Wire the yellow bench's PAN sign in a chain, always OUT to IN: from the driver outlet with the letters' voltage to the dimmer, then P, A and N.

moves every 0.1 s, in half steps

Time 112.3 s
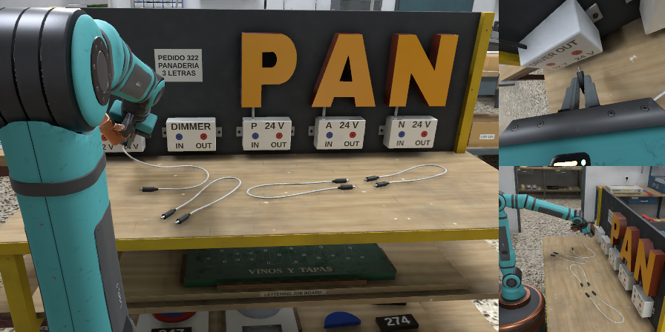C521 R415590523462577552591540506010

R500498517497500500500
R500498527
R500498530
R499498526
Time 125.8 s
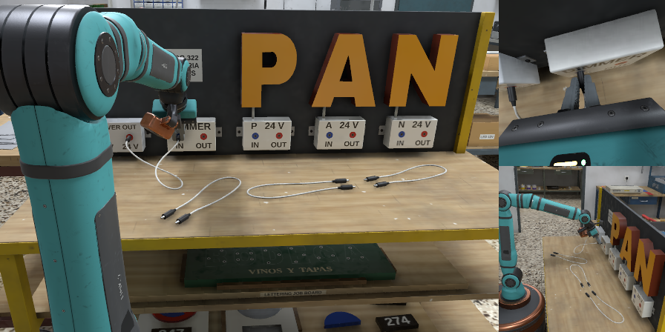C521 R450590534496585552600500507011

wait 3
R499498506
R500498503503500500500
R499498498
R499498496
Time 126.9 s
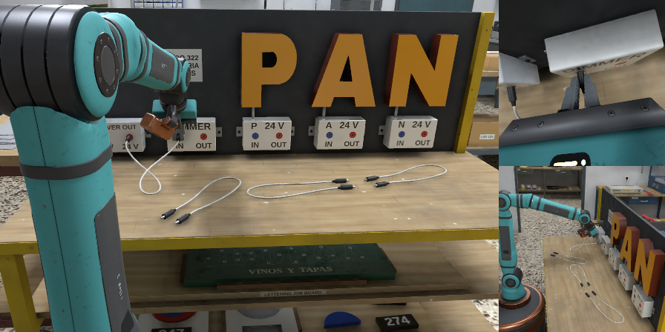C521 R450590534496585553600500507011

hold
hold
hold
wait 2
R500486487502494499500
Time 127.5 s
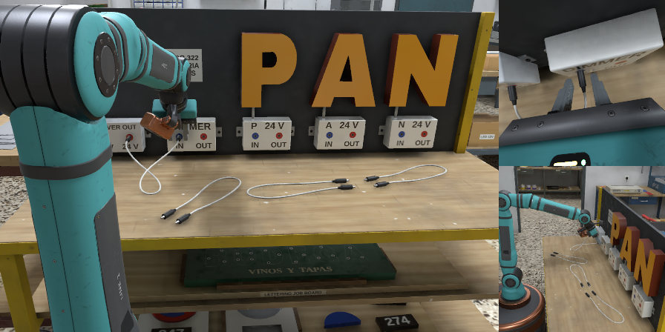C521 R450590533496585552600501507032

R499474476502486499500
R500462453502468499500
R500460436500452500500
R499466421500436500500
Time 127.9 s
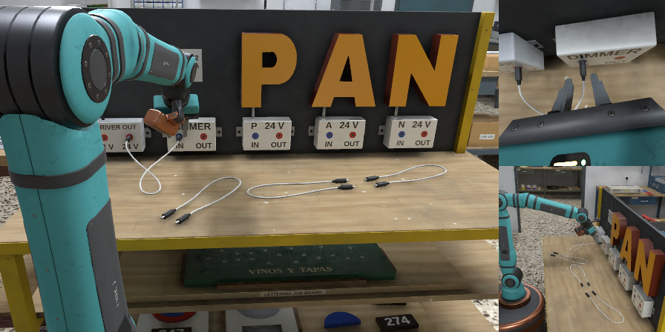C521 R450586528490585552598500520032

R499474414500426500500
R500486413500420500500
R500494413500416500500
R501502414500414500500
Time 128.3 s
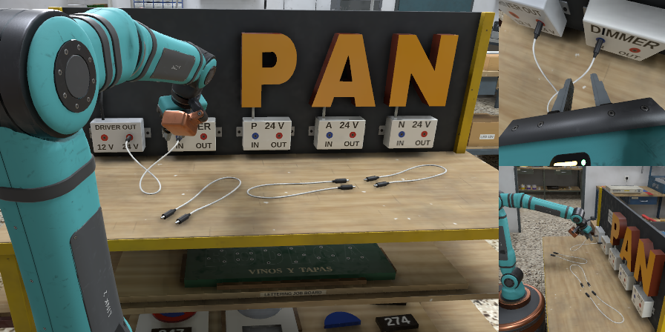C521 R450583513468585541579500562032

R501504414500414500500
R503504416501414502500
R503504416498414501500
R504506418498414501500
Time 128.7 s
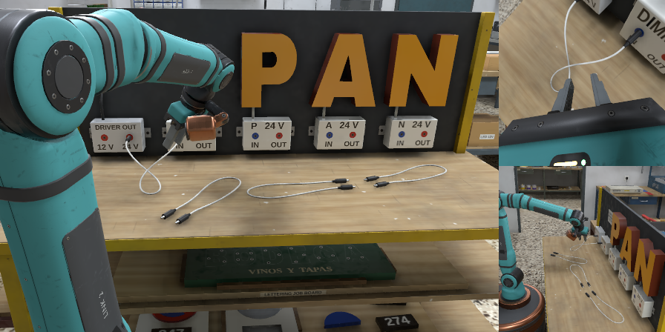C521 R450584500452585523543500590032

R507506418498414501500
R508508417500414500500
R510508416500414500500
R510508413500414500500
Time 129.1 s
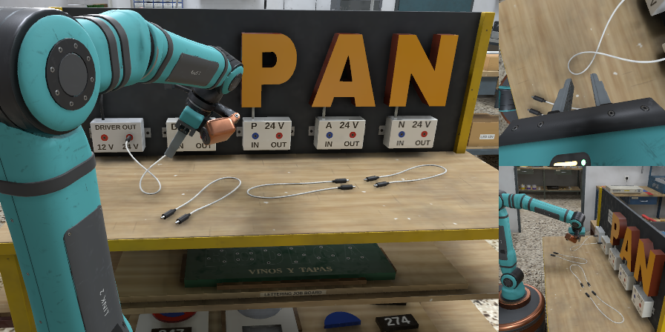C521 R451585488447585500498499600032

R512508412499414498500
R514508408497414500500
R515508407497414500500
R516512404497414500500
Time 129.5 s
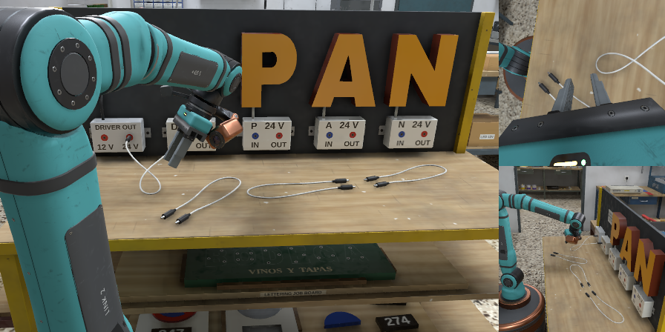C521 R453587474452585476454499589032

R519518404499416498500
R518530407499422498500
R518540417500430500500
R514546438500448500500
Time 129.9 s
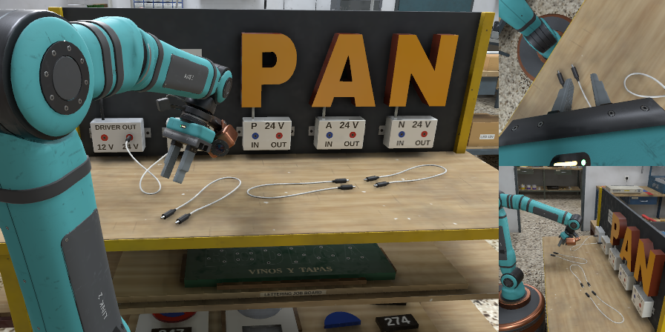C521 R456591462465585460425499566032

R509548458500466500500
R505534476
R502520489
hold
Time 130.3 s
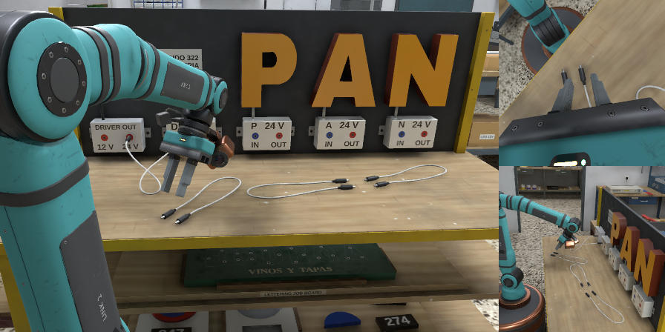C521 R457597457471585455416499554032

hold
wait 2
R498504494500498500500
R493514488
R491530482499496498500
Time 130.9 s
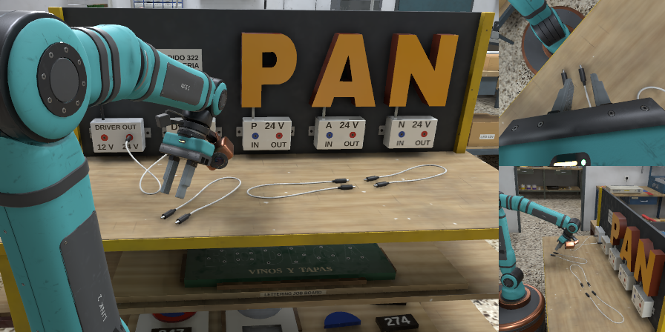C521 R457598456471585455416499554032

R490542480
R493544483
R494540489502498499500
R498528494
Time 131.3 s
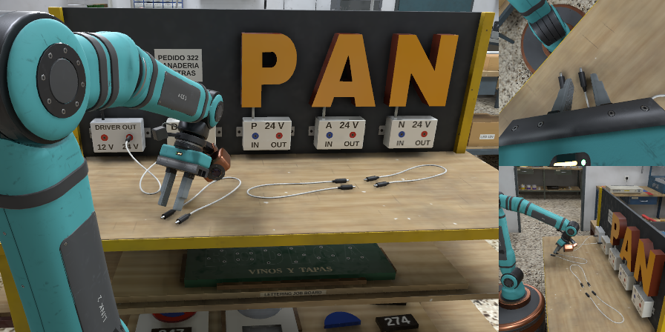C521 R455605454472585454415500552032

R499518498
hold
R499502498500500500500
hold
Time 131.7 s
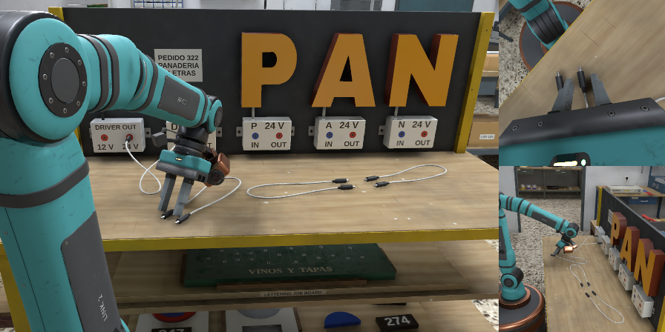C521 R455607454473585455414500552032

R500498497500500500468
hold
hold
hold
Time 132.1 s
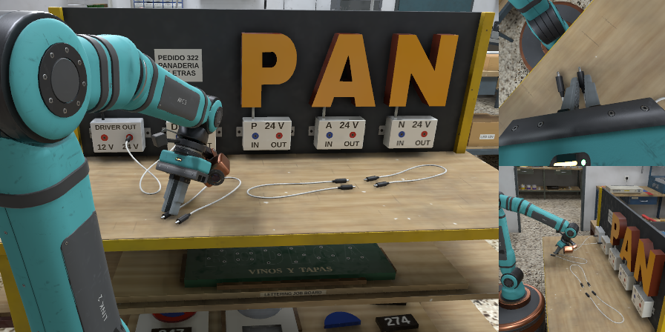C521 R455607454473585455414500552011

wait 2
R500480500500504500500
R500460503500510500500
R498432511500526500500
R499416523500542500500
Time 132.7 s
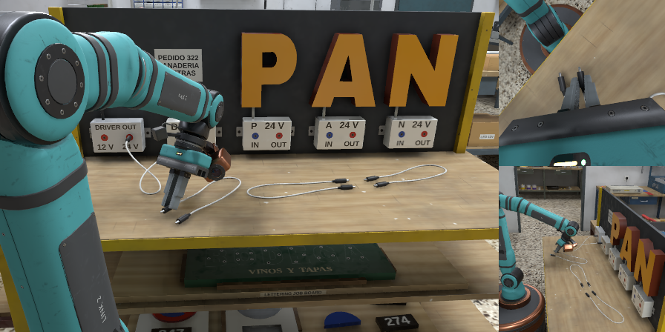C521 R455603454471585456417500556011

R501418539500562500500
R502428553498574501500
R505448564500582503500
R507466570500586503500
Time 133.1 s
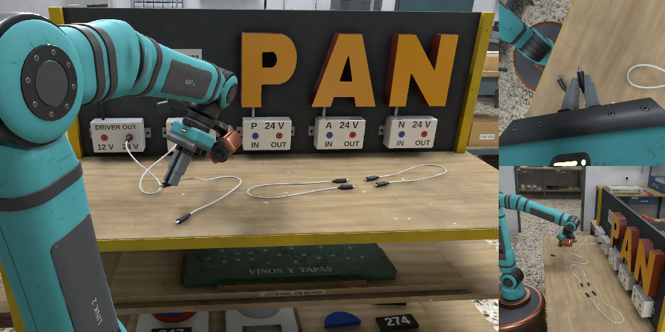C521 R456591462457585469442501581011

R508480571501588502500
R509488573500590500500
R511490572500590500500
R511492572501590502500
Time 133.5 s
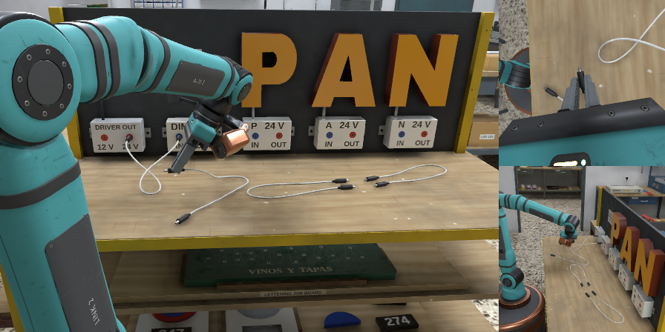C521 R457589472448584489480501598011

R512492570503588500500
R514494569503588500500
R517494570502588499500
R518494569502590499500
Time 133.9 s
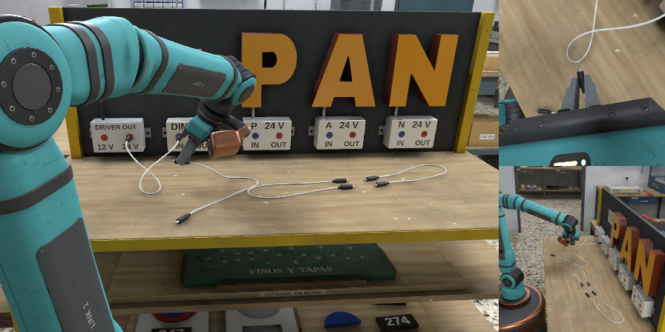C521 R459588483448584514527501596011

R519494570503590500500
R521494572503590500500
R522494573503588500500
R524494577502588499500
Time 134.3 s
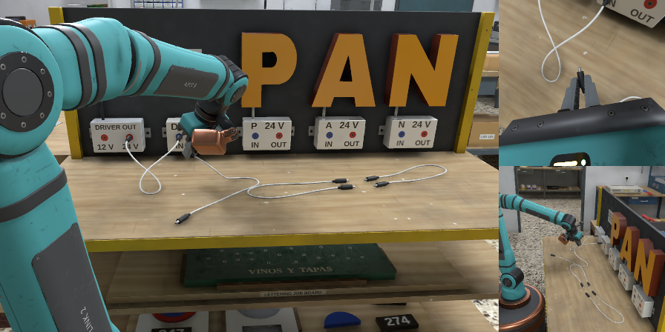C521 R462588496463584539573500568011

R525494584502588499500
R526496593502586499500
R522502603503576500500
R516508610503564500500
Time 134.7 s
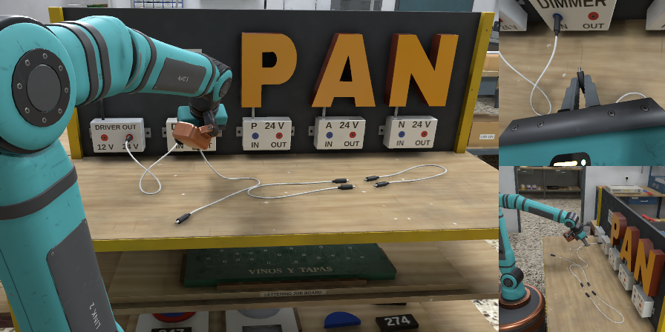C521 R466587510485584551596500528011

R510512597502546499500
R504512579502528499500
R501508552502514499500
R499506533
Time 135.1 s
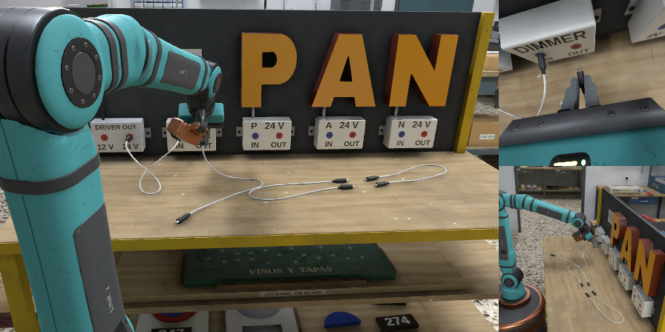C521 R468589523495584554600500508011

R497502517
hold
hold
hold
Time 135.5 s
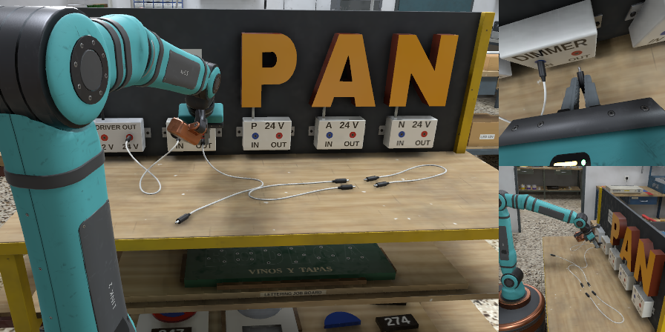C521 R468590526496584554600500507011

hold
R500496507
R499496516497502500500
R499496526
R499496528
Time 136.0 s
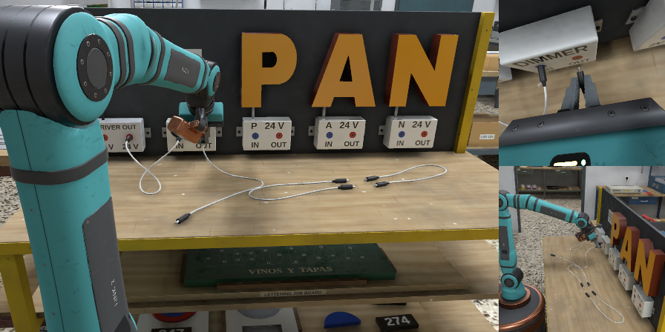C521 R468590529497585553600500506011

R499496526
R497498520
R497498517
R498496514
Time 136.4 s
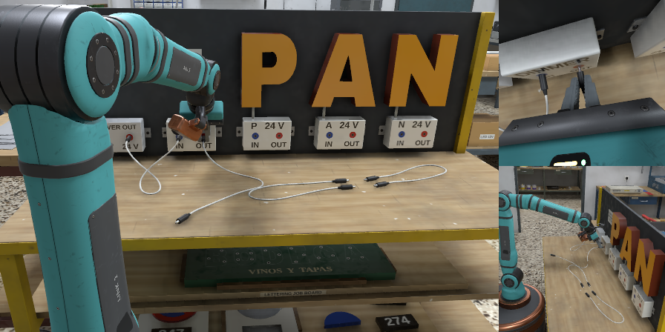C521 R467590533497585553600500506011

R498496514
R498496514
R499496516503500500500
R499496518506500501500
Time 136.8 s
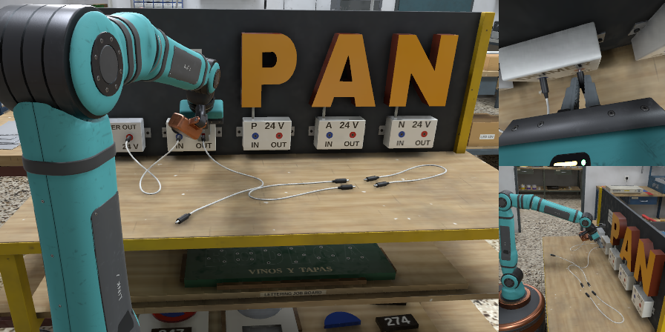C521 R467590534497585552600500506011

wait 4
R499496508
R499496506
R498494501504500499500
R499494498
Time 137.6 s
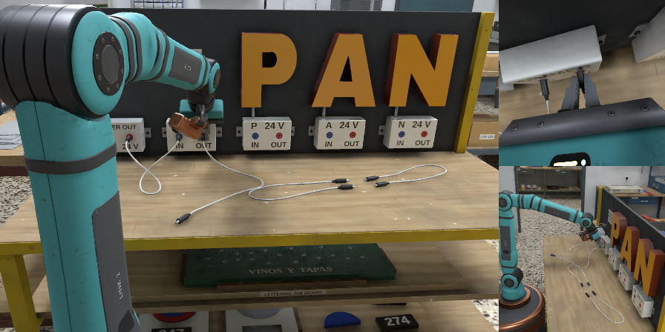C521 R467590535497585552600500506011

R499494496503500500500
hold
R499494496
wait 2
R499496496500500500500
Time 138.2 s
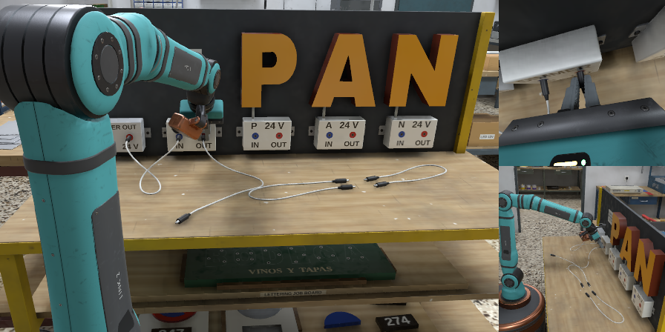C521 R467590535496585553600500506011

hold
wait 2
R499496496500500500521
hold
hold
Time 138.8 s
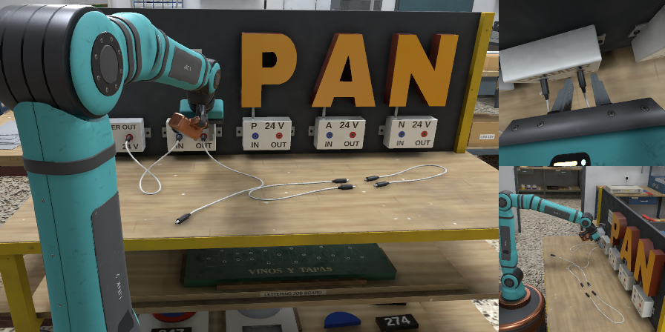C521 R467590534496585553600500506032

R499498498
hold
hold
hold
R499484486502492499500
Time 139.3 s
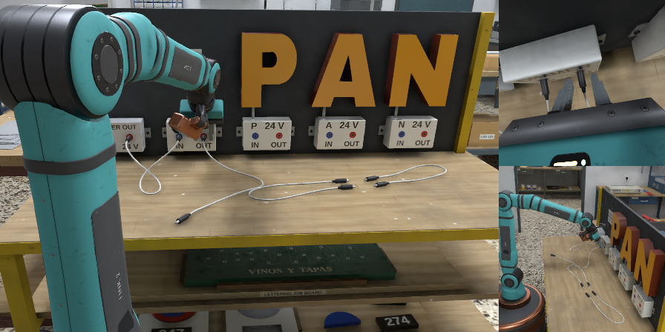C521 R467590535496585553600500506032

R499472471502484499500
R496460451502466499500
R494458435500448500500
R491464424500432500500
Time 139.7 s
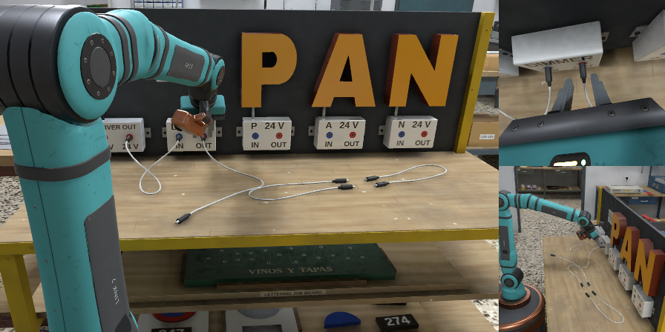C521 R467586529489585552598500520032

R488474420500422500500
R487484418500416500500
R487492418501412502500
R488500420501412502500
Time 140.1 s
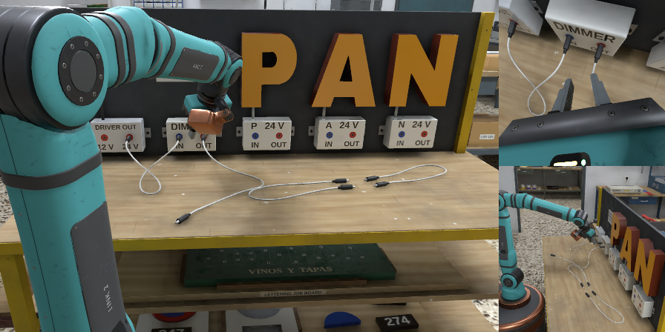C521 R465583517469585543580500559032

R491502420501412502500
R492504422500412500500
R492504422498410501500
R495506422497410500500
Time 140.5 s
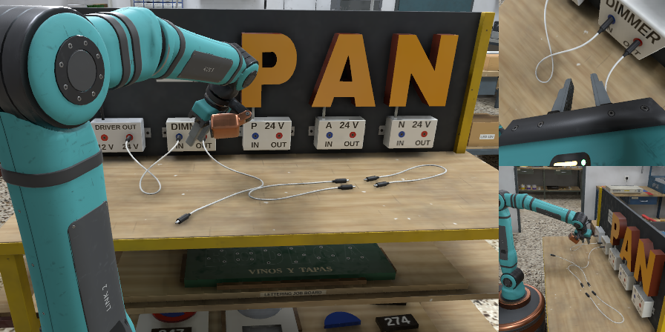C521 R464583505452585524544499590032

R495506422497410500500
R496506421500410500500
R496504421500412500500
R499506421500412500500
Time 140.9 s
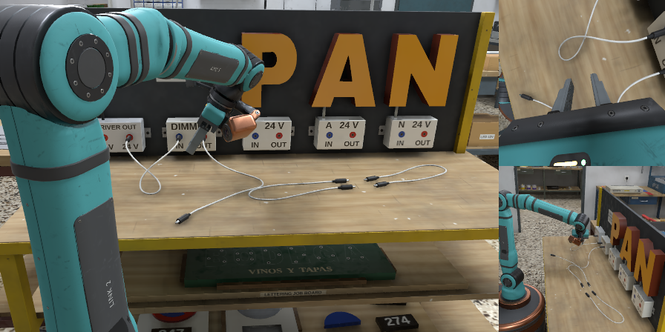C521 R463585493447585500498499600032

R501506420497412500500
R502506419497410500500
R504506418497410500500
R504506415500410500500
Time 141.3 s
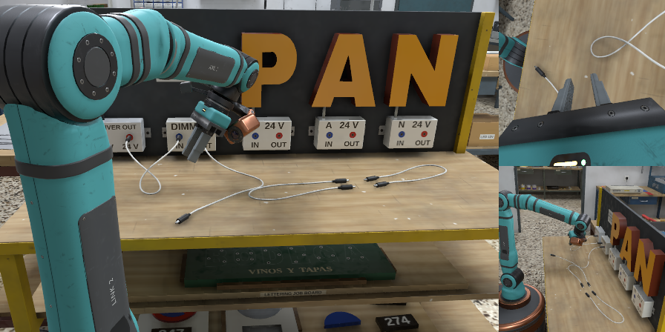C521 R463586481453585475452500588032

R506506414500412500500
R506510411500412500500
R507516412499414498500
R507526415499418498500
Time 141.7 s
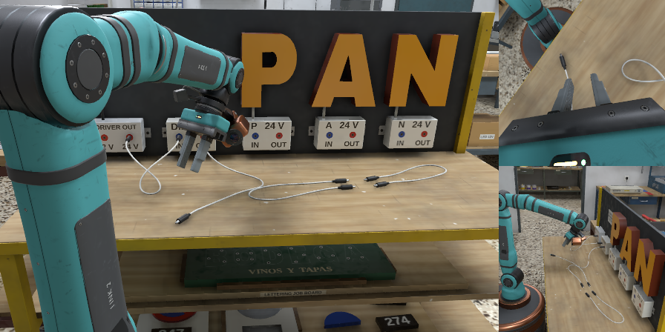C521 R464588467470585456417499556032

R507536422500426500500
R504546442498444501500
R504548462500464500500
R502536479
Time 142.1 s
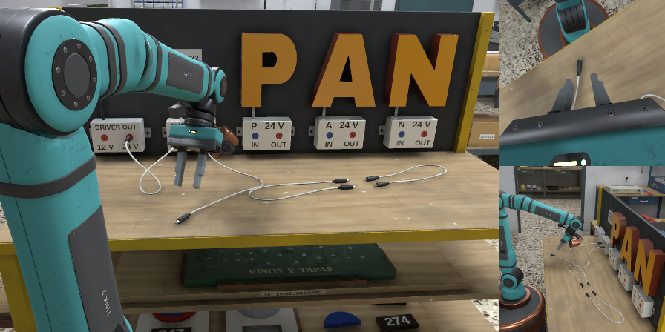C521 R465593458485585449404499527032

R502518489500492500500
R501506494
hold
hold
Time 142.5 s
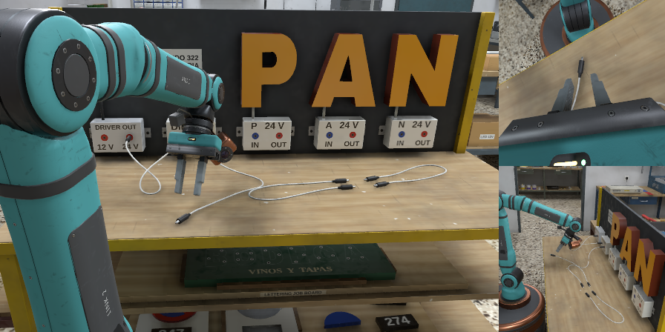C521 R465597456488584448402499521032

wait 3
R498500494500504500500
R497502490500510500500
R497506482502520499500
R495510476502528499500
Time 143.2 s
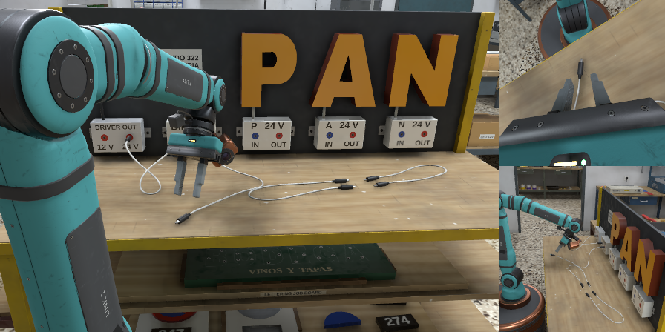C521 R465598455485585449404500527032

R495514469502534499500
R492520466500538500500
R493530468500538500500
R494538472500534500500
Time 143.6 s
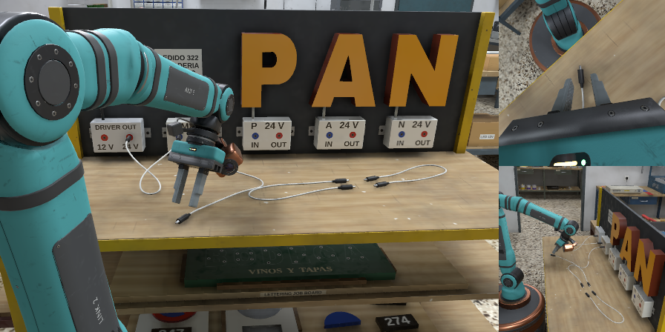C521 R464601450475585453411500546032

R496538478500524497500
R498532487
R500522493
R500514497500502500500
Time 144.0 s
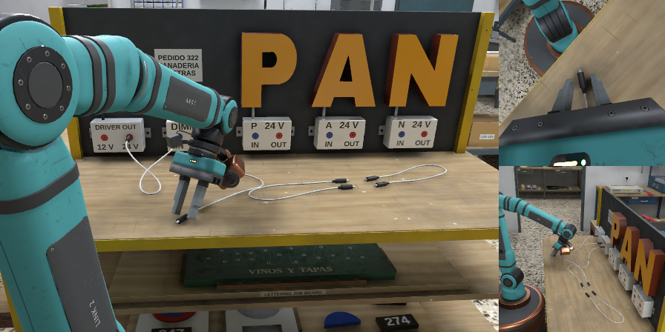C521 R464607448473585455415501553032

hold
hold
hold
R499498498500500500468
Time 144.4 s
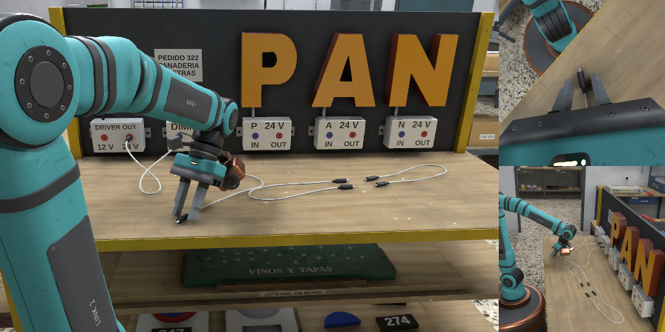C521 R464607448472585455415500553031

hold
hold
hold
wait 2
R499480498500504500500
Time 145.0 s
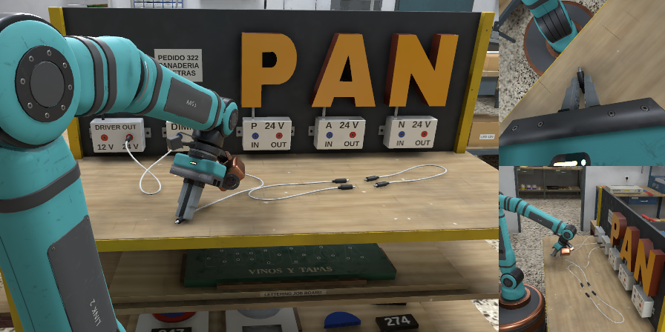C521 R464607448472585455415500553010

R501458502500510500500
R507432512500526500500
R513414528500542500500
R522416546500562500500
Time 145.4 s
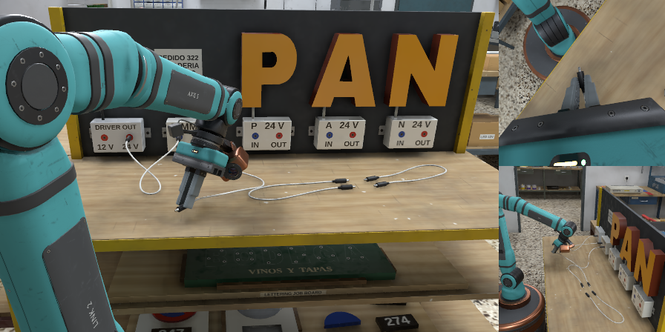C521 R464601450469585457419500559010

R531430562500574500500
R536450573501582502500
R540468577501586502500
R542480581501588502500
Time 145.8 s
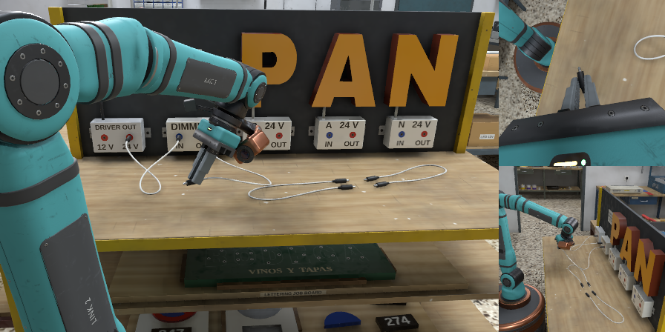C521 R470590461453585475453500588010

R545486581500588500500
R545490581500590500500
R547492580500590500500
R545494578501590502500
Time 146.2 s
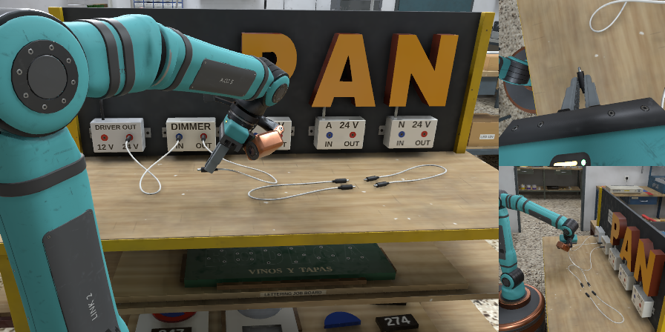C521 R477589474447585499500501600010

R548494579503590500500
R548494579503588500500
R551494579502588499500
R554494580502588499500
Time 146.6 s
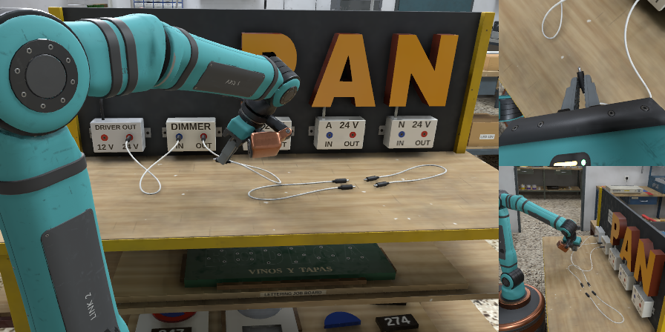C521 R484588486452584524546500589010

R555494581502590499500
R559494583502588499500
R561494586502588499500
R563496592502586499500
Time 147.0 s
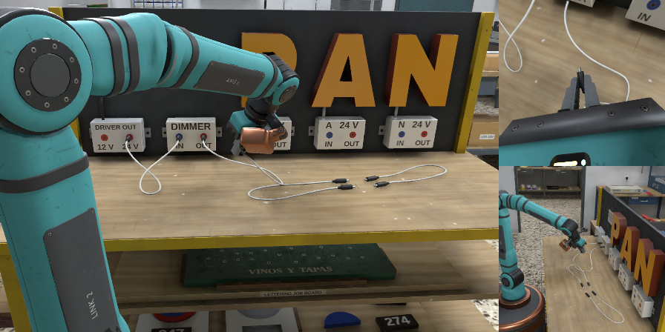C521 R492587498466585541578500562010

R562498601502584499500
R556502610502576499500
R547508614502564499500
R530510602503544498500
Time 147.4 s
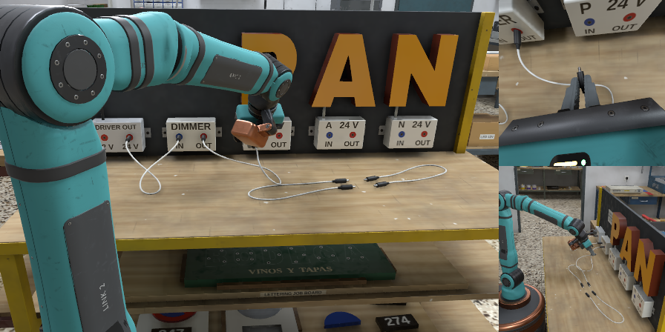C521 R503588516489585552598501519010

R518510581503528498500
R506508555
R501506534
R499504518
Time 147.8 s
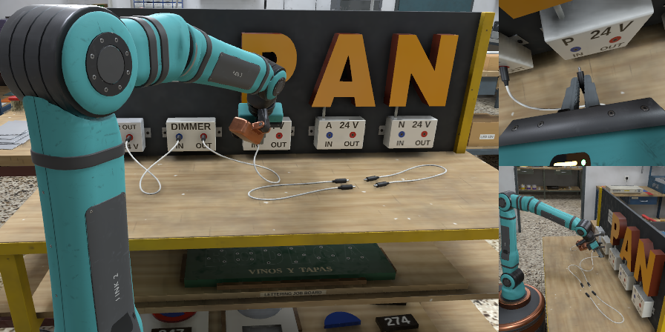C521 R505590527497584554600500507010

hold
hold
hold
hold
R498496507
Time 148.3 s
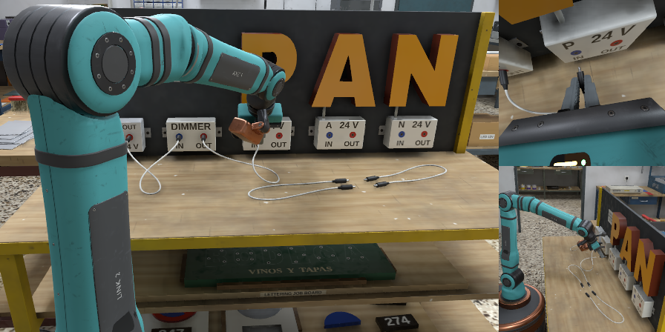C521 R505590529497584554600500507010

R497494517501500502500
R495494526
R497496530
R497496527
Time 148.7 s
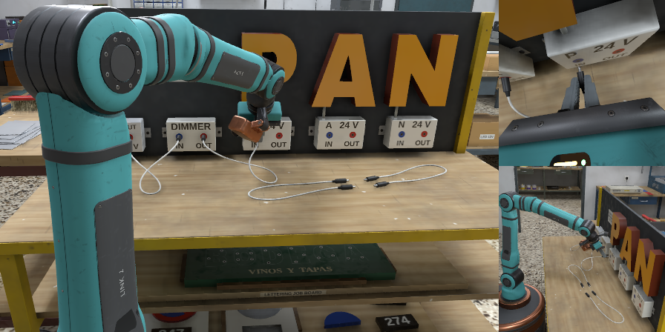C521 R505590533496584554600500507010

R498498521
R497496517
R498496514
R497494512
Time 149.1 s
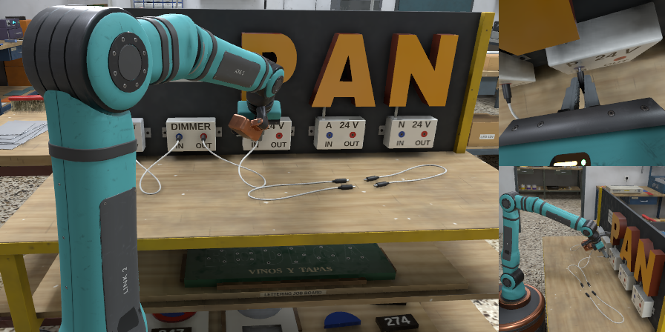C521 R505590536496584554600500507010

R498496514
R497496517504500499500
R497496520
R499496518507500500500
